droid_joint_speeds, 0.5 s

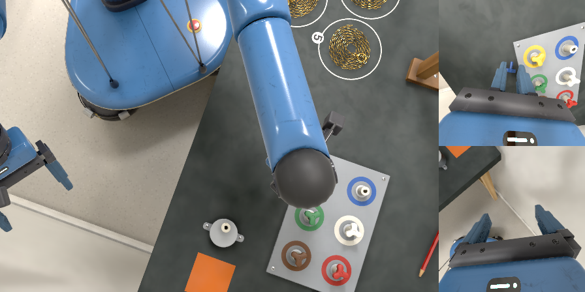R joints 9 0 132 0 -100 156, 490 -277 934, 52 -8 -85, 20 -96 21, 94. L joints -13 37 65 -9 -108 -59, 618 122 850, -6 17 -98, 94 34 0, 24. Torso joints 639. Camera 606 -24 1608, -10 6 -99, 43 90 1

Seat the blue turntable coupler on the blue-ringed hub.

[0.00, 0.00, 0.00, 0.00, 0.00, 0.00, 0.00, 0.00, -0.01, -0.08, 0.00, 0.09, 0.02, 0.74, 0.000]
